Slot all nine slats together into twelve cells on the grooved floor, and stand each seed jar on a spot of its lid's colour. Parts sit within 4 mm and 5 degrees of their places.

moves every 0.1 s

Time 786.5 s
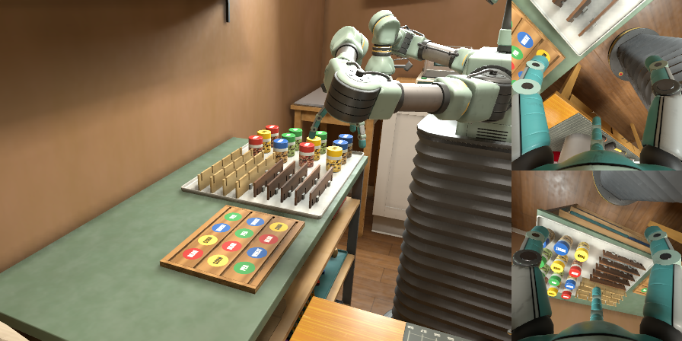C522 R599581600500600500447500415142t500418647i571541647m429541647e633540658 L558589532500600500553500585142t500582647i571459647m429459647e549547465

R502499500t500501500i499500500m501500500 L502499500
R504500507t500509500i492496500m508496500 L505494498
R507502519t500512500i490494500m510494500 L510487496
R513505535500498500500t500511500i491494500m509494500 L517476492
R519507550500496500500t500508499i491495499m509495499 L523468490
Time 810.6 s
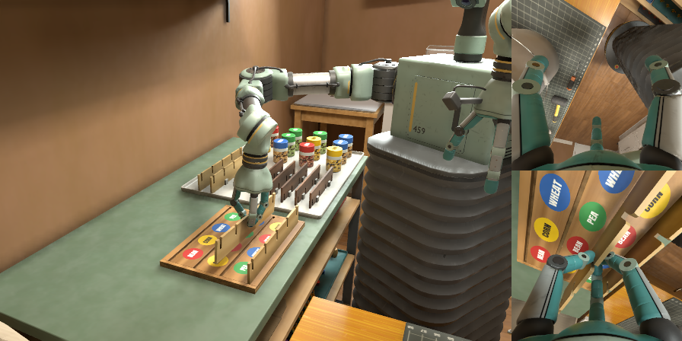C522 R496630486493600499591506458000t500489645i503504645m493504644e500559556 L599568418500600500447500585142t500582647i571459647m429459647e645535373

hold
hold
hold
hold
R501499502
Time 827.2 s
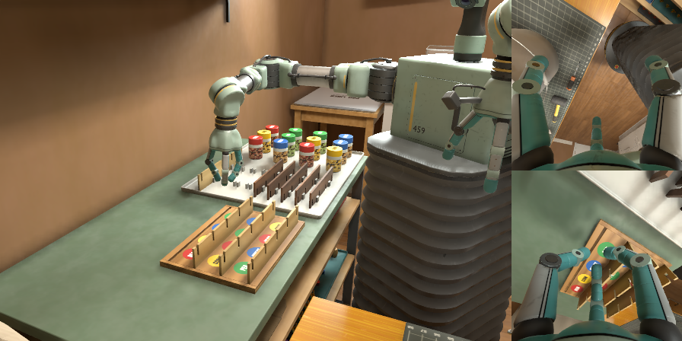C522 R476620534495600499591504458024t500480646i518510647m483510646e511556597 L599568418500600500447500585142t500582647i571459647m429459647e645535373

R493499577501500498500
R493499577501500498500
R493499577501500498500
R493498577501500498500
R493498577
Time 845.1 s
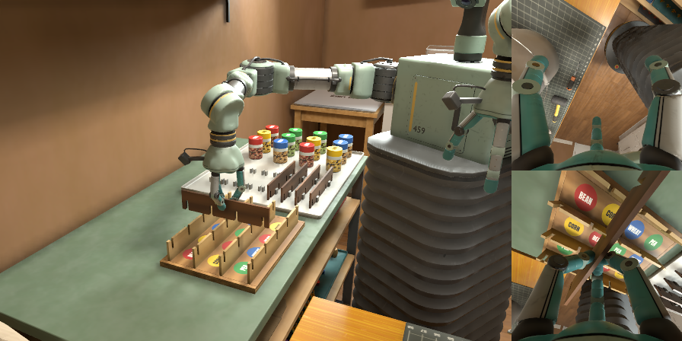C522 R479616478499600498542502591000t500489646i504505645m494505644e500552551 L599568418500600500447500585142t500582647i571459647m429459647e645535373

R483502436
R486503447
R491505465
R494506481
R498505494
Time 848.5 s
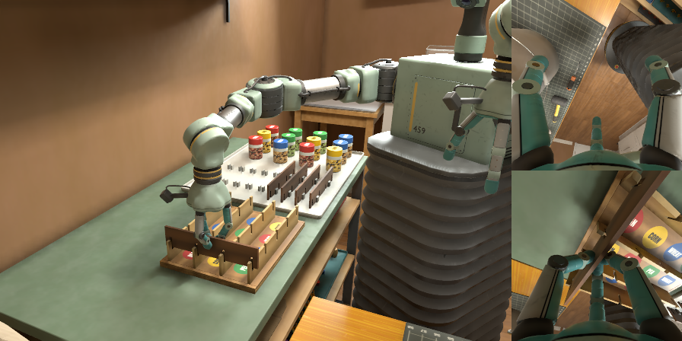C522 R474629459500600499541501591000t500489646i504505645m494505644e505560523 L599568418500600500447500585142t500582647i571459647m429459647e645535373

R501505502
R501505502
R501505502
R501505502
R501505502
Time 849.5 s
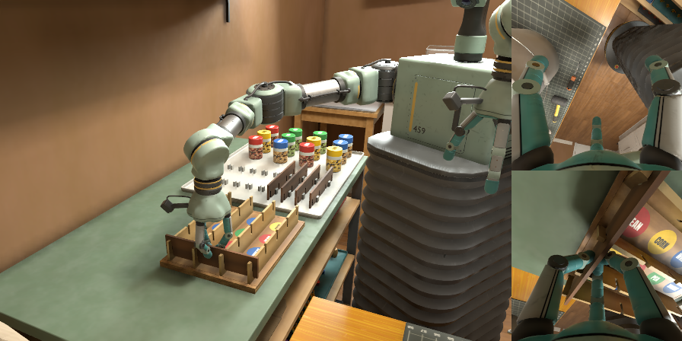C522 R474635459500600499541501591000t500489646i504505645m494505644e506564522 L599568418500600500447500585142t500582647i571459647m429459647e645535373

R502505502
R502505502
R502505502t500525484i473482474m527483476
Rt500510495i488492492m511493493
R501499503t500499500i501500500m499500500
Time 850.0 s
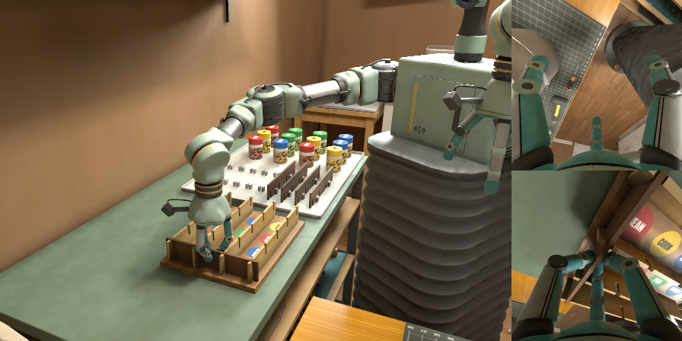C522 R474637459500600498541502591001t500488646i505505645m494505644e506565522 L599568418500600500447500585142t500582647i571459647m429459647e645535373

Rt500498500i502501500m498501500
Rt500498500
Rt500500499
hold
Ri501501500m499501500
R501498501t500499499i503502500m497502500
R501489502t500494500i511506501m491505502
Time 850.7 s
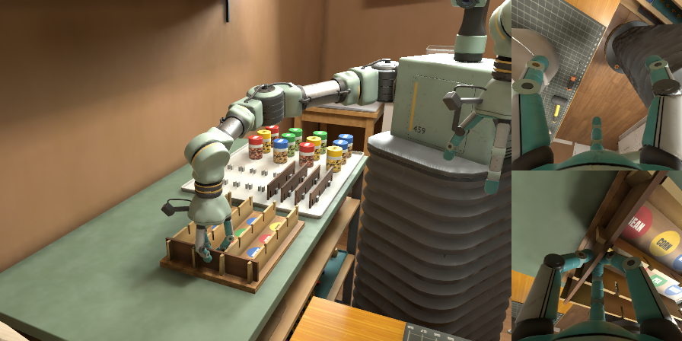C522 R474636459500600499541501591006t500485645i506506645m493506644e506565522 L599568418500600500447500585142t500582647i571459647m429459647e645535373

R501477503t500492500i514506501m488506502
R504462511t500496501i516506502m486506503
R509454523500502500500m491503502
R517462542500507500500i501500501m498500501
R523477557500514500500i497498500m502498500
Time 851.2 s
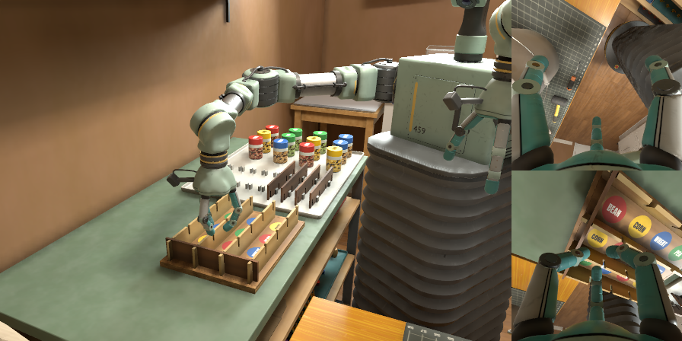C522 R477621468499600499545502589029t500479646i521512647m480511647e503556532 L599568418500600501447500585142t500582647i571459647m429459647e645535373

R525491564500521499500i496498500
R525497563500525499500m502499500
R524499560500528499500
R524500558501528499500
R523499558501528499500
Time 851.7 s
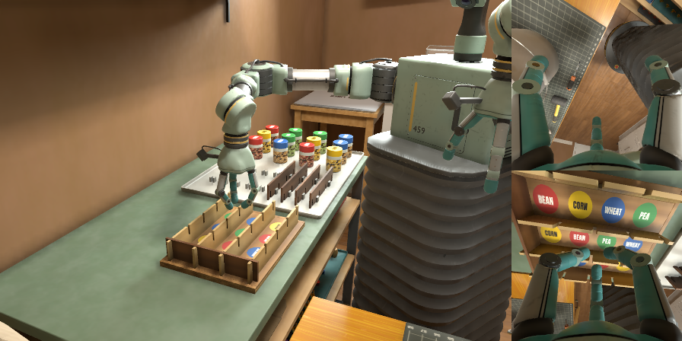C522 R488620495499600499576502565025t500479646i518510646m482510647e501555563 L599568418500600500447500585142t500582647i571459647m429459647e645535373

R524499558501528499500
R523499558500528499500
R524499558500528499500
R523499558500528499500
R523499557501528500500
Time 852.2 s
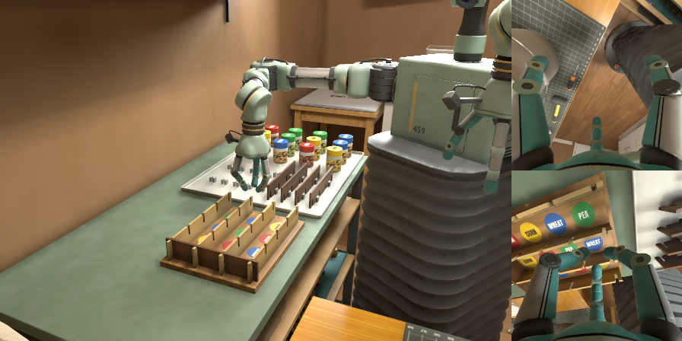C522 R497620519499600499595501531025t500479646i518510646m482510647e507558589 L599568418500600500447500585142t500582647i571459647m429459647e645535373

R524499557501527499500
R524499557501527499500
R523499558500528499500
R523499558500528500500
R524499558500528500500
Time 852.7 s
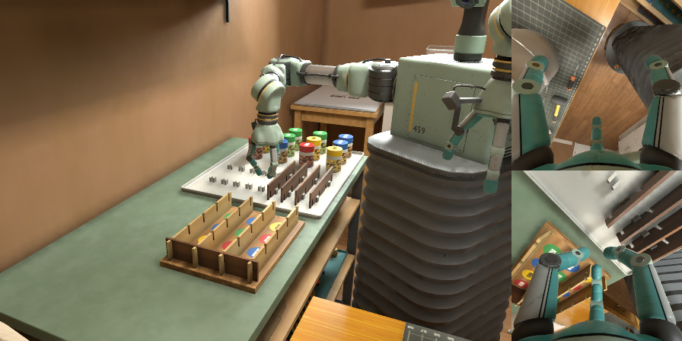C522 R508620547499600499599501484025t500479646i518510646m482510647e523558613 L599568418500600500447500585142t500582647i571459647m429459647e645535373

R525499560500526499500
R527500564501522499500
R527502567501516500500
R526509561501509500500
R522517551e554493528
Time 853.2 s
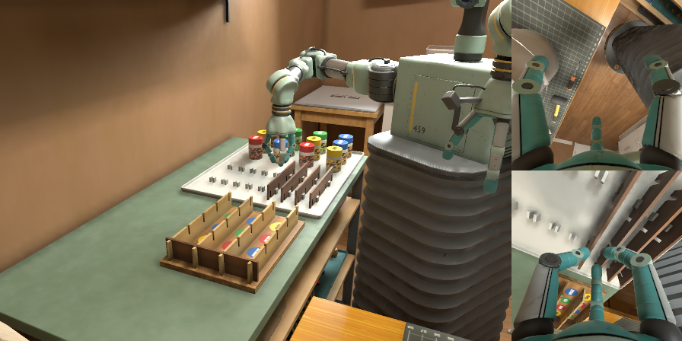C522 R519622575499600500591500458025t500479646i518510646m482510647e550555635 L599568419500600500447500585142t500582647i571459647m429459647e645535373

R515521533e533499515
R507519517e515501507
R502511505
R501504501
hold
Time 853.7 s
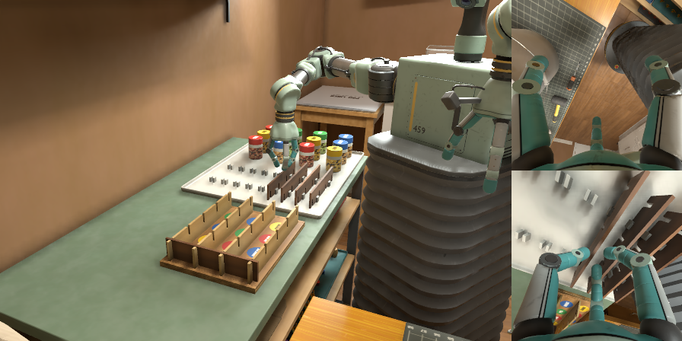C522 R522629581500600500591500458025t500479646i518510646m482510647e559554639 L599568418500600500447500585142t500582647i571459647m429459647e645535373

hold
hold
hold
hold
R500499498
hold
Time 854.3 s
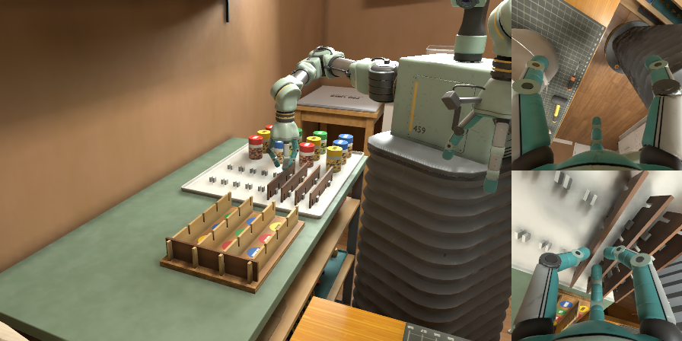C522 R522629581500600500591500458025t500479646i518510646m482510647e559554639 L599568418500600500447500585142t500582647i571459647m429459647e645535373

R501499499
hold
hold
R502508500
R501518500t500504500i497498500m504498500
R501526500t500505500i496498500
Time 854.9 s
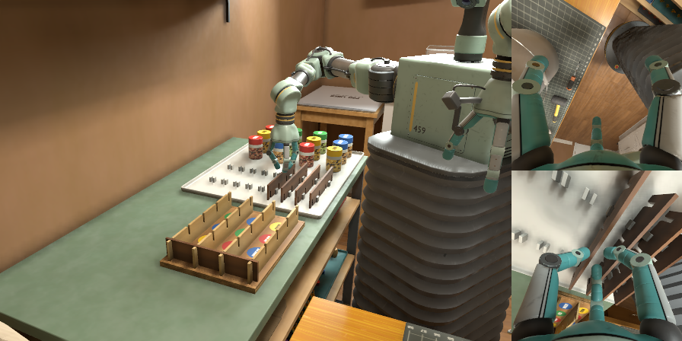C522 R522632581500600500591500458024t500480646i517510646m483510647e557554638 L599568418500600500447500585142t500582647i571459647m429459647e645535373

R501525500i496498500m504498500
R501517500t500505500i496498500m505497500
R501507500499500500500t500505500i496498500
Rt500505500i496498500m505497500
Rt500499500i496497500m505497500
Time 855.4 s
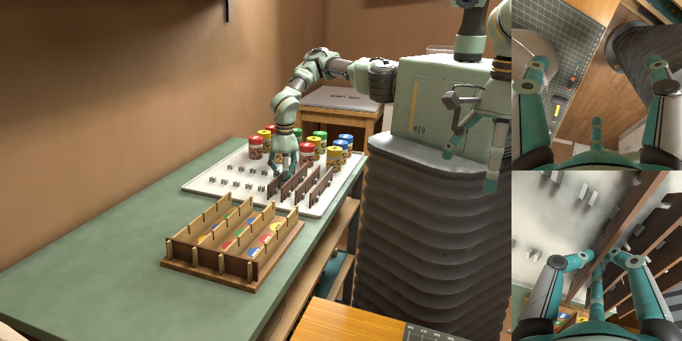C522 R522639581500600500591500458010t500487647i512507647m489507647e555555637 L599568418500600500447500585142t500582647i571459647m429459647e645535373

Rt500499500i495497500m500500499
Rm499500499
Ri495497499
Rt500502499i498498499m501499500
Rt500514493i484490489m517490490
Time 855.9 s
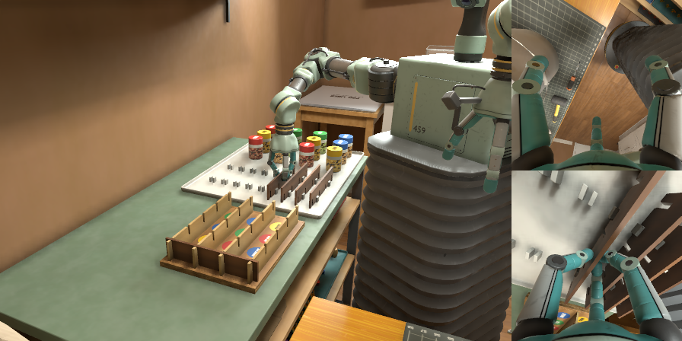C522 R522639581500600500591500458008t500485647i507505647m489506646e555555637 L599568418500600500447500585142t500582647i571459647m429459647e645535373

Rt500526484i472483474m530483476
Rt500532477i466479463m535479466
hold
Ri467479465
R502497500t500530479
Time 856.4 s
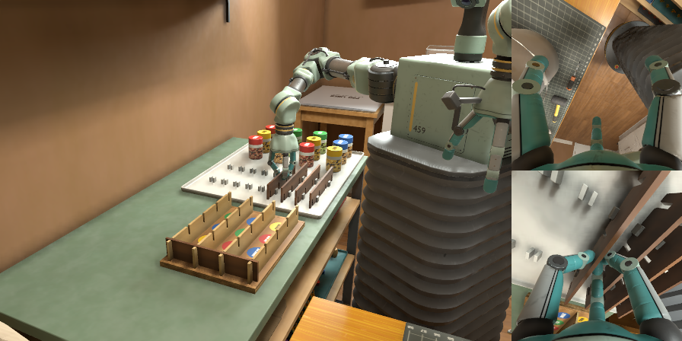C522 R522639581500600500591500458000t500489645i504504645m495504644e555555637 L599568418500600500447500585142t500582647i571459647m429459647e645535373

R501487500
R501473499
R498454493
R495443483500499500500
R488447466500493500500
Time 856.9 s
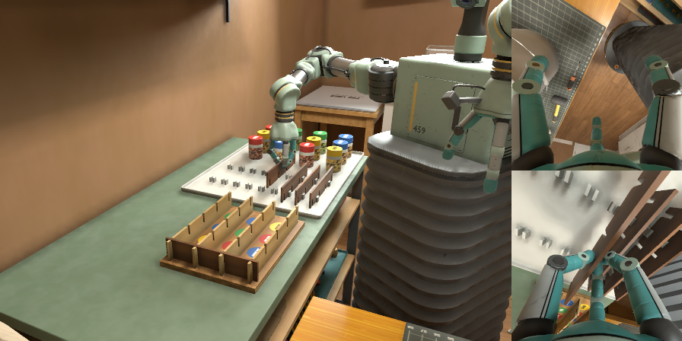C522 R521626579500600500591500458000t500489645i504504645m495504644e557554638 L599568419500600500447500585142t500582647i571459647m429459647e645535373

R483461452501486500500
R480479446501479500500
R481491448500475500500
R483497452500472501500
R484498454500471501500
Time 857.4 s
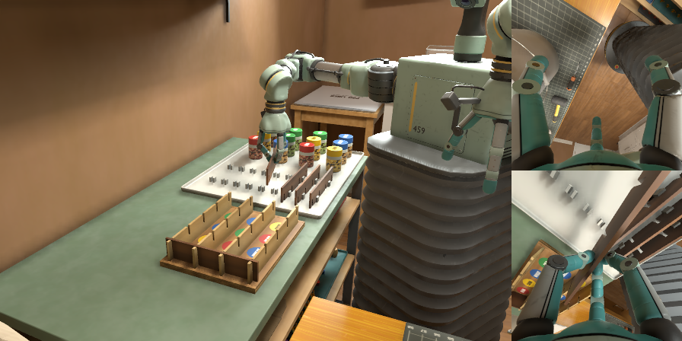C522 R513616557500600500599500487000t500489645i504504645m495504644e534557624 L599568418500600500447500585142t500582647i571459647m429459647e645535373

R484498455500471501500e458503460 Le500500500
R484498454499471501500
R483498454499472501500
R484499454500472501500
R483499454500472501500
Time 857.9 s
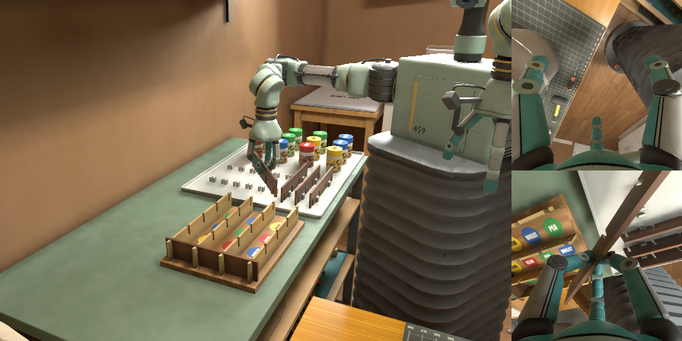C522 R505616537499600500595501531000t500489645i504504645m495504644e517558606 L599568418500600500447500585142t500582647i571459647m429459647e645535373

R484499455500471501500
R484498455499471501500
R484498455499471501500
R483498454499472501500
R483498454499472501500
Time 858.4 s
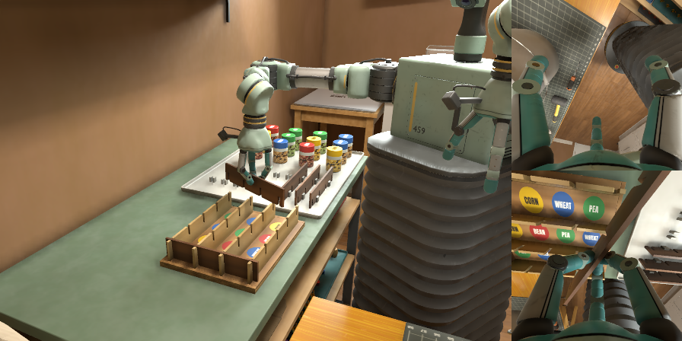C522 R497616516499600499572502569000t500489645i504504645m495504644e507557587 L599568418500600500447500585142t500582647i571459647m429459647e645535373

R483499452499472501500
R481498449499473501500
R478499441499480501500
R475499435500488501500
R477501436
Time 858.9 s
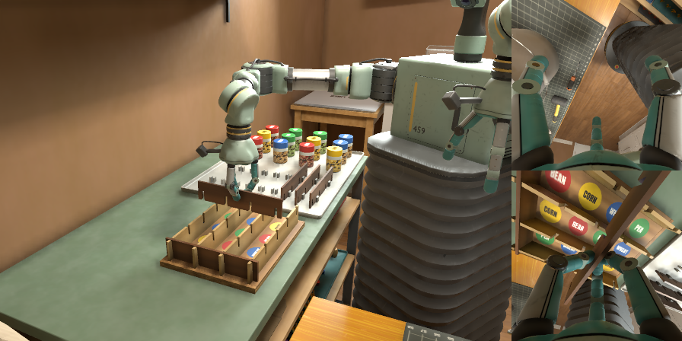C522 R487616492499600498543503590000t500489645i504504645m495504644e501555562 L599568418500600500447500585142t500582647i571459647m429459647e645535373

R480503445500498500500
R487506463
R492507479499500501500
R497505492
hold
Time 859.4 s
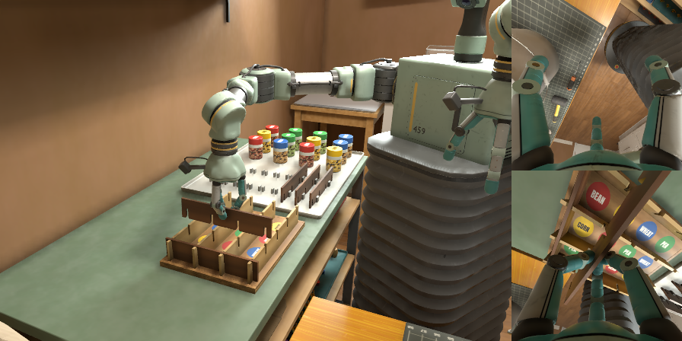C522 R481618475499600498542502591000t500489645i504504645m495504644e501556545 L599568418500600500447500585142t500582647i571459647m429459647e645535373

hold
hold
hold
hold
hold
R501499503
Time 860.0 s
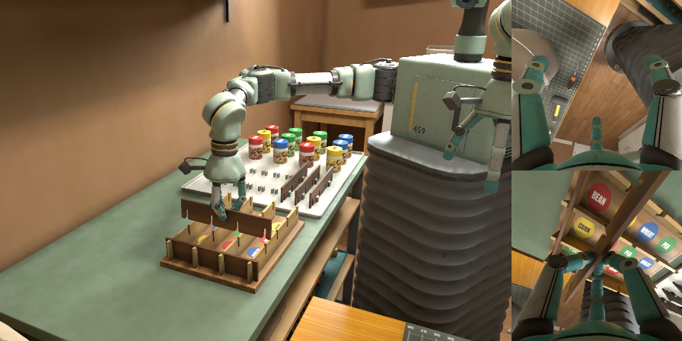C522 R481619475498600497542503591000t500489645i504504645m495504644e501557545 L599568418500600500447500585142t500582647i571459647m429459647e645535373

hold
hold
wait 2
R501501501501500499500
R501503501501499498500
R501505501501499498500
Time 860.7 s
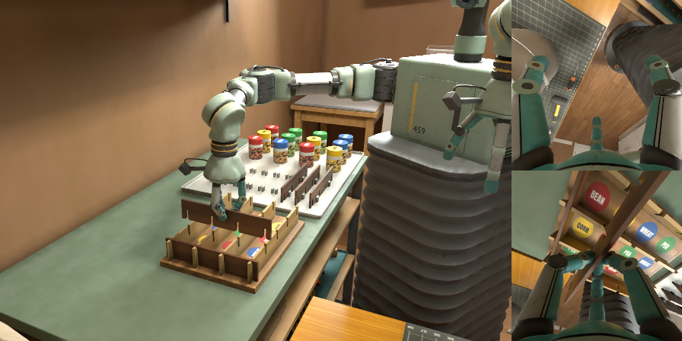C522 R481620475499600498541502591000t500489645i504504645m495504644e501557544 L599568418500600500447500585142t500582647i571459647m429459647e645535373

R500505501501499498500
R501505501
R501505501
R501505501
R501505501
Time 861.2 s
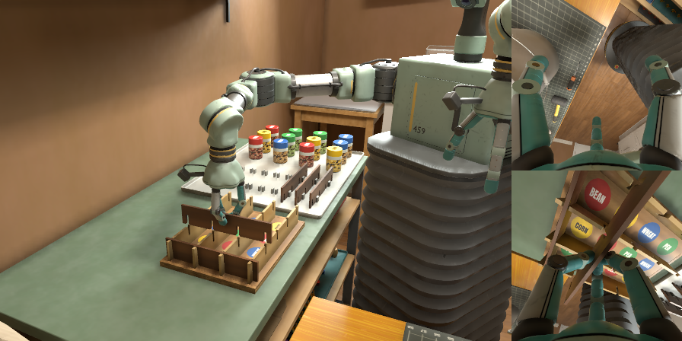C522 R481622475501600499541500591000t500489645i504504645m495504644e501558543 L599568418500600500447500585142t500582647i571459647m429459647e645535373

R501505501
R501506501
R501505501
R500505501
R500505501
